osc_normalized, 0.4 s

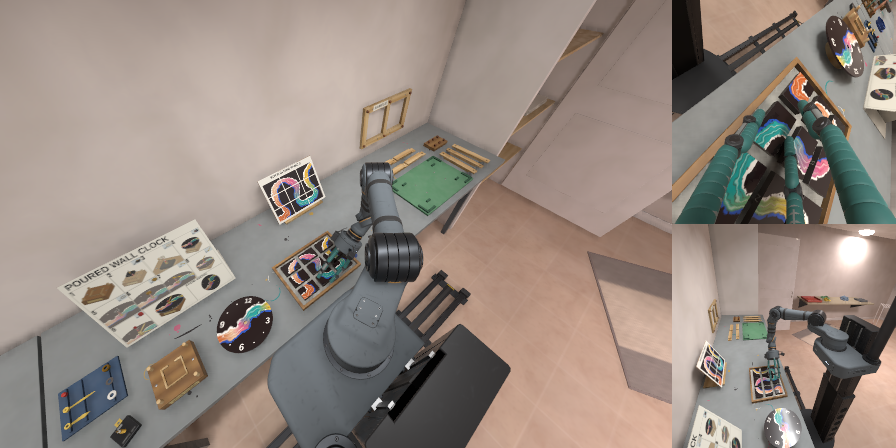R 366 -140 42, 1 73 -68, 1 68 73, 60. Base. Head -41 52. Camera -4 120 949, 47 -41 -78, -65 -76 0

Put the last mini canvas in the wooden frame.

[-0.004, 0.002, 0.001, 0.007, -0.001, 0.002, -0.18, 0.000, 0.000, 0.000, 0.000, 0.000]
